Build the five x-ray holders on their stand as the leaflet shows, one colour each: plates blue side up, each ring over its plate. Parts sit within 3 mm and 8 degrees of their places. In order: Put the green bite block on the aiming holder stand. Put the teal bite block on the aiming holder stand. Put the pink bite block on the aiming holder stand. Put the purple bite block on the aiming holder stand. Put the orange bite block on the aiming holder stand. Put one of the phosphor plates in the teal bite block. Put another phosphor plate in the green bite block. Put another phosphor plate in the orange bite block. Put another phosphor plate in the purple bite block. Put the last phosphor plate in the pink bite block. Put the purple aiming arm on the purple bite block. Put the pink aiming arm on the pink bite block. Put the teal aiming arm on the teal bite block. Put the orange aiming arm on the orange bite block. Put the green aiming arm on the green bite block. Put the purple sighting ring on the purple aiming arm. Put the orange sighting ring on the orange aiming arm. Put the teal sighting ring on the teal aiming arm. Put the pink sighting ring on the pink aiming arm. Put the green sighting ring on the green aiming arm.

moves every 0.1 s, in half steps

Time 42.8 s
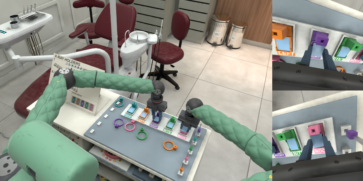C539 R573749470494599515588513455030e624664347 L534749489506599484588487455030e405675490

R496498493498500501500 L501500502502500499500
R496498495489500504500 L499498503511500494500
R497500499482498508500 L498498501518500490500
R497500499485498507500 L494498502515500493500
R501500497492500501500 L492498502508500499500
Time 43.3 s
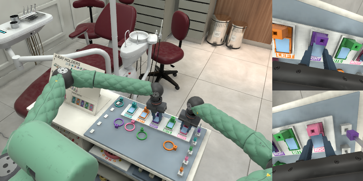C539 R572750469489599506588512454030e623666350 L534750489510599493588487454030e403674490

R503500497492500488500 L494500502508500512500
R499502498489500478514 L496502501510500520514
R498500501493500483500 L498500501509500516500
L497498499
R499496498499500498500 L497496497501500502500
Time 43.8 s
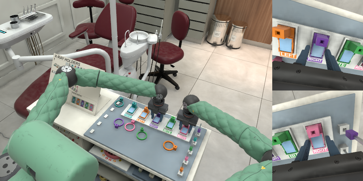C539 R573751469500600500589500454044e620663355 L534751490500600499588499453044e409670489

R497492497
R497476499e492494513
R496458495e494484506
R491438471
R484428442 L497494499
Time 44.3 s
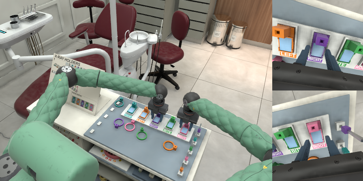C539 R572744467500600500589500454044e621658353 L534751490500600499588500453044e409671489

R478426417 L499478498
R475434401e522476438 L503460497e515486495
R474442393e520476433 L529446486
R473446389 L560440472500500500490
R472450387 L588442459
